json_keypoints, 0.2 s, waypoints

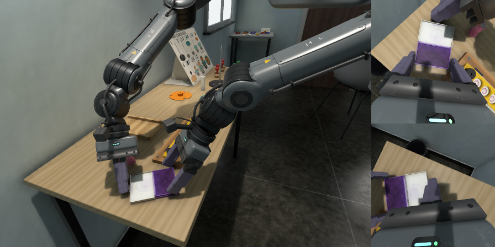R 703 -137 20, 31 49 -82, 84 -54 0, 0. L 598 -76 28, 49 -31 -82, -54 -84 0, 86. Base. Camera 836 234 408, -60 -62 -51, -71 71 -4
{"right": {"points": [666.5, -195.2, 118.3, 695.0, -131.2, 20.3, 711.9, -141.9, 20.3]}, "left": {"points": [540.1, -39.2, 126.1, 569.9, -121.0, 27.9, 627.0, -31.3, 28.0]}, "base": [0.0, 0.0, 0.000]}

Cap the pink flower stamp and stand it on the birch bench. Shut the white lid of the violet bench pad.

{"right": {"points": [661.7, -193.2, 118.3, 690.1, -129.3, 20.3, 707.3, -140.2, 20.3]}, "left": {"points": [537.7, -37.2, 117.4, 567.3, -118.6, 18.8, 624.3, -28.8, 19.1]}}
